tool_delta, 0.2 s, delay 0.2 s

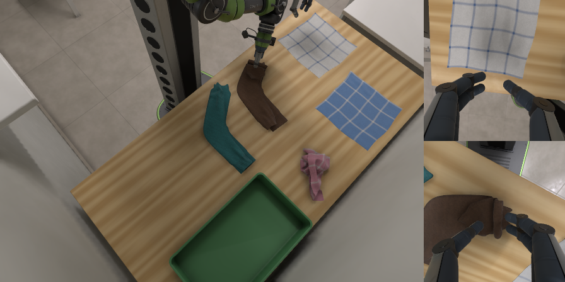R 199 917 687, -2 100 -6, 28 6 96, 38, tips 0 -28 146, 12 26 147, -12 27 147. L 380 846 885, 19 98 -9, -73 7 -68, 30, tips 0 24 145, 12 -23 146, -12 -23 146. Base. Camera 1750, 1 94 33, 100 -1 0

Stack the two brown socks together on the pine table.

R498498517501500499500t500500500i500500500m500499501 L500500500500500500499t500500500i500500500m500500500 B500500500
